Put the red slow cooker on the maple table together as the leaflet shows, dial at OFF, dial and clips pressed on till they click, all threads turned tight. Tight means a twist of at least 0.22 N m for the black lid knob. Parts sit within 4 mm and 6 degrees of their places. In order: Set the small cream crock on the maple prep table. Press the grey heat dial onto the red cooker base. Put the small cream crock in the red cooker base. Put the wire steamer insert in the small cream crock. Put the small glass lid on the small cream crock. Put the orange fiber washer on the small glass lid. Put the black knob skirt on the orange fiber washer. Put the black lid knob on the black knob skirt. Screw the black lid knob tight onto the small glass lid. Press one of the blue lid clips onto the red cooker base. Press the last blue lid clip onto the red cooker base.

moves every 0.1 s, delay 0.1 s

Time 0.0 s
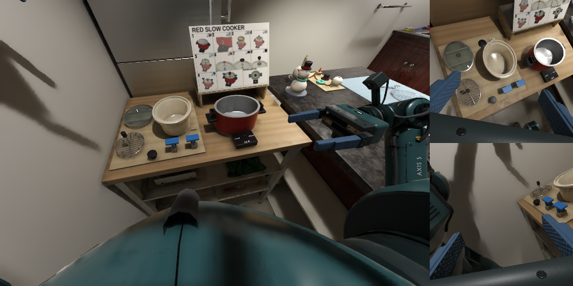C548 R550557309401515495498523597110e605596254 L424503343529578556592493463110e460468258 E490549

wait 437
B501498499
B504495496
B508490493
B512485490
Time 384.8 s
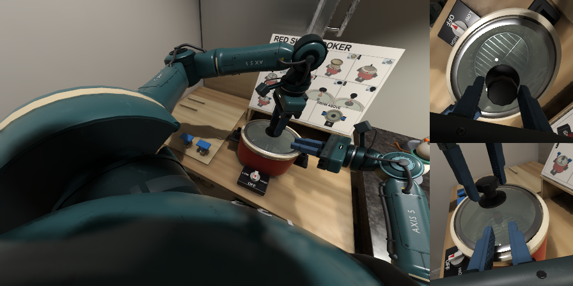C549 R561589330430533564567499574021e583593225 L548582339500600500504500600048e476542355 E550549

L500501501500478500500
R498508500 L500500501500459500500
L500500501500451500500e500498500
L500501501500448500500
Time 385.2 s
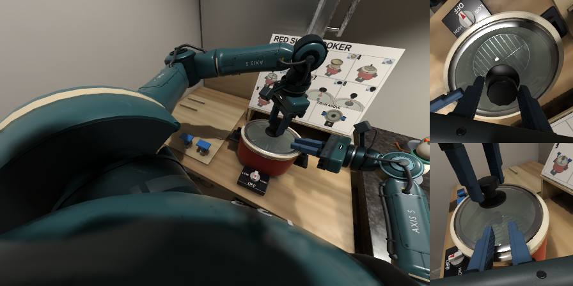C549 R561589330430533564567499574021e582593225 L548582340500600501464499593048e476541355 E550549

R499508501 L500501501500448499500
L500501501500449499500
L500500501500449500500
L500501500500449500500e501498500
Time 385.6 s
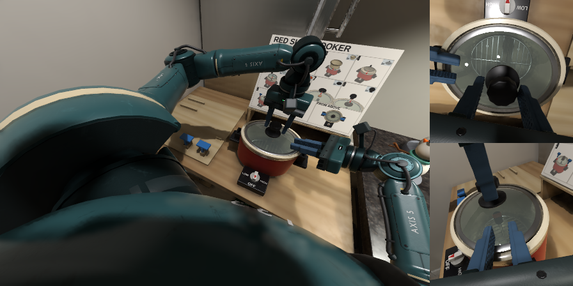C548 R562590330430533564568499574021e583594225 L548583340500600501409500541048e476543356 E550549

L501501500500449500500
L500500501500448500500
L500500501500448500500
L500501501500449499500
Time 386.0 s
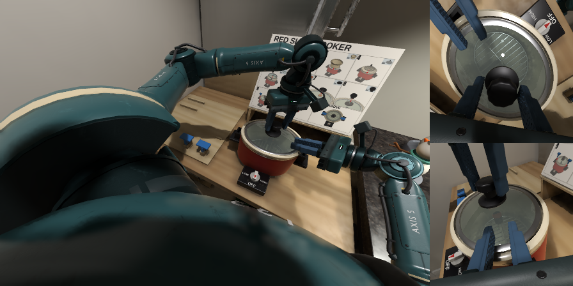C549 R561589330430533564567499574021e583593225 L548582340500600501406500466048e476541355 E550549

L501501501500449499500
L500500501500449500500
L500500501500448500500e501496500
L500501501500448500500
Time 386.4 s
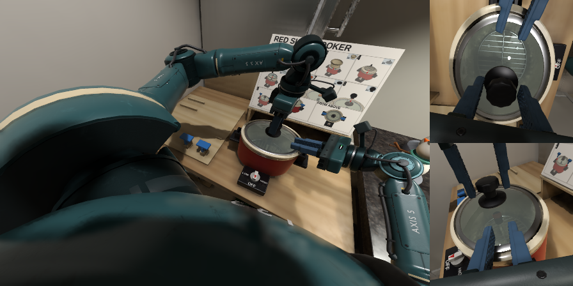C549 R561589330430533564567499574021e583593225 L548582340500600500457500410048e476541355 E550549

L500501501500449500500
L500501501500449500500
L500500501500448500500
L500500501500449500500
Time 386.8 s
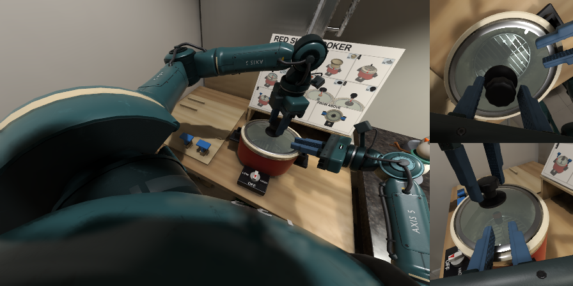C549 R561589330430533564567499574021e583593225 L548582340500600500532500405048e476541355 E550549

L500501501500448500500
L501501501500449500500
L501500501500449500500
L500500500500449500500
